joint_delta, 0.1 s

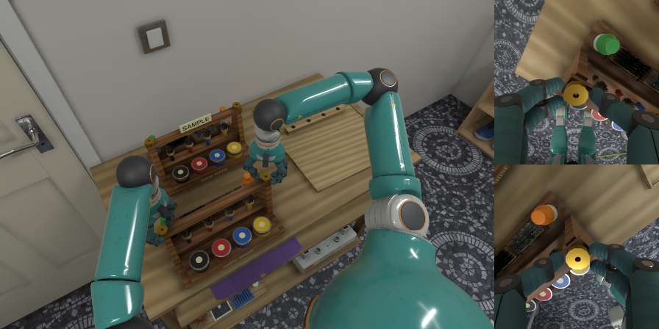R joints 142 90 -93 120 -65 92 35, 423 -256 182, 1 -1 -100, -92 -38 0, 29, tips 0 -23 145, 12 23 146, -12 23 147. L joints 131 38 -77 67 -75 99 -30, 572 13 181, -1 0 -100, 1 -100 0, 29, tips 0 24 145, 12 -23 147, -12 -22 147. Torso joints 365. Base. Camera 198 233 924, 31 -53 -79, -87 -49 -1

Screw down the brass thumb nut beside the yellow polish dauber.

R475500531500500510204501t500501500i500500500m500500500 L510499481494513493794501t500500500i500500500m500500500 B500500500
